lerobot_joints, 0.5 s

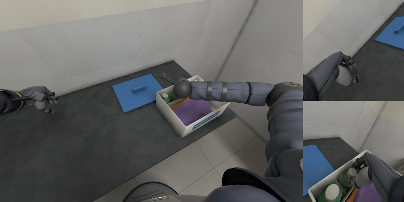R joints 68 55 -88 115 21 -87 122, 568 -288 107, 34 4 -94, 62 -76 19, 25, tips 14 23 124, 20 63 126, 4 62 126, -12 56 121, -28 57 109. L joints 83 74 -84 124 52 -62 56, 523 286 211, 13 -1 -99, -99 6 -13, 28, tips 15 -25 124, 21 -68 125, 4 -68 126, -12 -69 122, -28 -71 109. Torso joints 700. Base. Head -15 50. Camera 125 -20 607, 62 -17 -77, -26 -97 0
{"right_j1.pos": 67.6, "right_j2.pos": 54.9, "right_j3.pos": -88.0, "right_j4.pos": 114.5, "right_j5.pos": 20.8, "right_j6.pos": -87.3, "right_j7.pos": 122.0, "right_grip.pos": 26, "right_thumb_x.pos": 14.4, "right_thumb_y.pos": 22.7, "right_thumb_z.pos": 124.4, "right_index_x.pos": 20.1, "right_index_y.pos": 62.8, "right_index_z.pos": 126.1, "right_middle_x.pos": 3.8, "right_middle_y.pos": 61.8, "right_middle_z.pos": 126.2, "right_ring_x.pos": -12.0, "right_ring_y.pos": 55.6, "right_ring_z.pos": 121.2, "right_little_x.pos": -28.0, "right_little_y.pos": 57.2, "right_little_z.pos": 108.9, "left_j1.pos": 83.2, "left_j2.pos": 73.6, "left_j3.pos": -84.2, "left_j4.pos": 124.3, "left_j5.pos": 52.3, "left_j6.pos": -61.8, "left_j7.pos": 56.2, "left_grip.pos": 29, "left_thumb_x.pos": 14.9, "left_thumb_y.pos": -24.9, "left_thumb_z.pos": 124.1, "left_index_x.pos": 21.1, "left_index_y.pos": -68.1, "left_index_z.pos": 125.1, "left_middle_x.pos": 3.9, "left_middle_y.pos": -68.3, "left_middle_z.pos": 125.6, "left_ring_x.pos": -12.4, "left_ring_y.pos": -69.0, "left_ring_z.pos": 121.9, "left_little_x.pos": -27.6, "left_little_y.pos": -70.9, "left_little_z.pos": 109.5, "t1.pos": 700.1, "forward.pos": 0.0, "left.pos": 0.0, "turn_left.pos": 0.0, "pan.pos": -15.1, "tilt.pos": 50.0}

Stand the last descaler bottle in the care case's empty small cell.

{"right_j1.pos": 66.6, "right_j2.pos": 54.5, "right_j3.pos": -88.2, "right_j4.pos": 113.8, "right_j5.pos": 19.8, "right_j6.pos": -86.7, "right_j7.pos": 122.7, "right_grip.pos": 10, "right_thumb_x.pos": 17.4, "right_thumb_y.pos": 43.7, "right_thumb_z.pos": 119.4, "right_index_x.pos": 19.4, "right_index_y.pos": 47.7, "right_index_z.pos": 121.0, "right_middle_x.pos": 4.4, "right_middle_y.pos": 56.7, "right_middle_z.pos": 124.4, "right_ring_x.pos": -12.1, "right_ring_y.pos": 56.4, "right_ring_z.pos": 121.3, "right_little_x.pos": -27.9, "right_little_y.pos": 57.1, "right_little_z.pos": 108.9, "left_j1.pos": 83.2, "left_j2.pos": 73.6, "left_j3.pos": -84.2, "left_j4.pos": 124.3, "left_j5.pos": 52.3, "left_j6.pos": -61.8, "left_j7.pos": 56.2, "left_grip.pos": 30, "left_thumb_x.pos": 14.6, "left_thumb_y.pos": -24.2, "left_thumb_z.pos": 124.8, "left_index_x.pos": 21.2, "left_index_y.pos": -68.2, "left_index_z.pos": 125.3, "left_middle_x.pos": 3.9, "left_middle_y.pos": -68.3, "left_middle_z.pos": 125.6, "left_ring_x.pos": -12.4, "left_ring_y.pos": -69.1, "left_ring_z.pos": 121.8, "left_little_x.pos": -28.0, "left_little_y.pos": -71.0, "left_little_z.pos": 109.6, "t1.pos": 700.2, "forward.pos": 0.0, "left.pos": 0.0, "turn_left.pos": 0.0, "pan.pos": -15.1, "tilt.pos": 50.0}
